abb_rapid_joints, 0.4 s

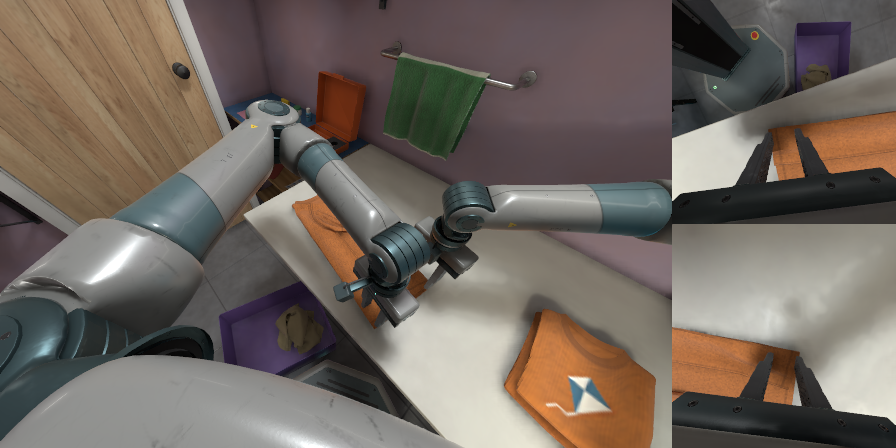R joints 91 32 -104 127 -98 79 136, 453 -107 33, 0 0 -100, -65 -76 0, 40. L joints 88 9 -102 136 79 -84 87, 324 -5 33, 0 1 -100, 65 76 1, 40. Torso joints 628. Base. Head 18 50. Camera 129 23 569, 61 20 -77, 31 -95 0
T_ROB_R: MoveAbsJ [90.7,31.7,-103.5,127.2,-97.9,79.3,136.4], vmax, fine, tool0;
T_ROB_R: g_MoveTo 39.6;
T_ROB_L: MoveAbsJ [87.8,9.3,-102.1,136.1,79.4,-83.6,87.3], vmax, fine, tool0;
T_ROB_L: g_MoveTo 39.7;
Set_torso [628.5];
Set_base [0.0,0.0,0.0];
Set_head [17.9,50.1];

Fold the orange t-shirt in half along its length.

T_ROB_R: MoveAbsJ [89.6,31.5,-104.0,126.7,-99.1,78.9,136.4], vmax, fine, tool0;
T_ROB_L: MoveAbsJ [86.7,9.5,-103.3,135.9,77.7,-83.4,87.2], vmax, fine, tool0;
Set_base [-0.2,0.1,0.0];
